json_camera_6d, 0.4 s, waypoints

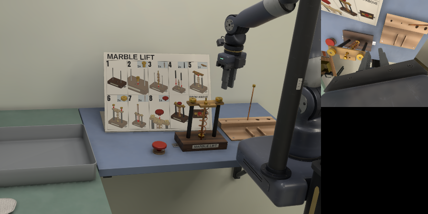R 244 -80 1787, -10 92 37, 72 -19 67, 26. Base. Camera 805, 9 -92 -38
{"arm": {"position": [0.244, -0.080, 1.787], "rotation": [-0.688, -0.333, 0.645, 0.719, -0.191, 0.669], "gripper": 0.026}, "base": [0.000, 0.000, 0.000]}

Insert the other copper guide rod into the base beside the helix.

{"arm": {"position": [0.330, -0.110, 1.874], "rotation": [-0.947, -0.201, 0.252, 0.307, -0.323, 0.895], "gripper": 0.026}, "base": [0.000, 0.000, 0.000]}
